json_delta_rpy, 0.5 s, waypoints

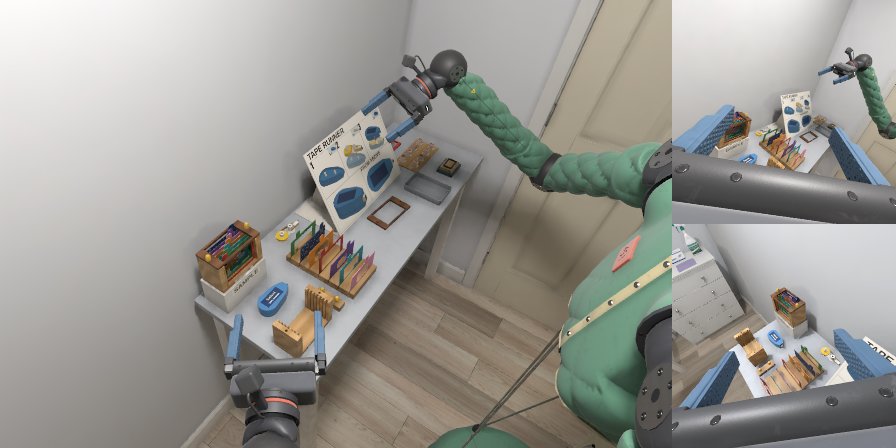R 694 -280 470, 51 68 -52, 82 -58 4, 110. L 596 305 467, 51 -86 -3, -86 -51 6, 110. Camera 373 588 1048, 30 -63 -71, -88 -48 4

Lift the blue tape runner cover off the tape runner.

{"right": {"position": {"x": 51.2, "y": 153.7, "z": -107.1}, "rotation": {"roll": -15.4, "pitch": 10.8, "yaw": 3.0}}, "left": {"position": {"x": 23.6, "y": -133.5, "z": -116.4}, "rotation": {"roll": -0.7, "pitch": -1.2, "yaw": -1.5}}}
